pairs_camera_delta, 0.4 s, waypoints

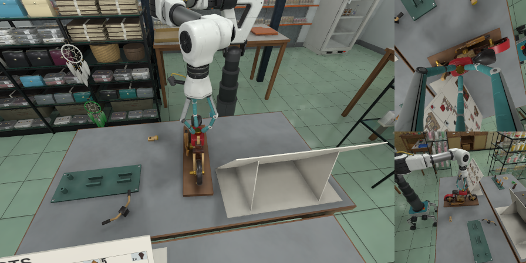R 1 -10 619, 0 72 69, 75 -46 48, 26, tips 0 -19 199, 16 9 199, -17 11 199. Base. Camera 1411, 0 -72 -69

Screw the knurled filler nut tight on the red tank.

position x=+0 y=+5 z=+6 rotation rx=+0.2 ry=-35.4 rz=-34.3 grip=+4 thumb thumb_x=+0 thumb_y=-1 thumb_z=+0 index index_x=+2 index_y=+1 index_z=+0 middle middle_x=-1 middle_y=+0 middle_z=+0 | base forward=+0 left=+0 turn_left=+0.0
